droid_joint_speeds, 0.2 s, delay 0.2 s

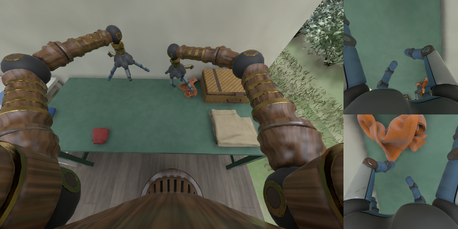R joints 13 89 -104 65 82 -79 -80, 855 -52 911, 15 -16 -98, -68 70 -22, 51, tips 0 -35 179, 146 0 158, 0 36 179, -146 0 157. L joints 41 92 -95 72 93 -85 -128, 827 324 988, 0 0 -100, 94 35 0, 36, tips 0 28 179, 146 0 157, 0 -28 179, -146 0 157. Torso joints 321. Base. Head 0 56. Camera 110 2 1553, 55 0 -83, 1 -100 0

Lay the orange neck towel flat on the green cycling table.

[0.08, -0.05, 0.05, -0.01, -0.03, 0.14, -0.67, 0.80, 0.000, 0.010, 0.000, 0.000, 0.000, 0.000, 0.000, 0.000, 0.000, 0.000, 0.000, 0.000, 0.00, 0.00, 0.00, 0.00, 0.00, 0.00, 0.00, 0.81, 0.000, 0.000, 0.000, 0.000, 0.000, 0.000, 0.000, 0.000, 0.000, 0.000, 0.000, 0.000, 0.000, 0.000, 0.000, 0.00, 0.00, 0.00]
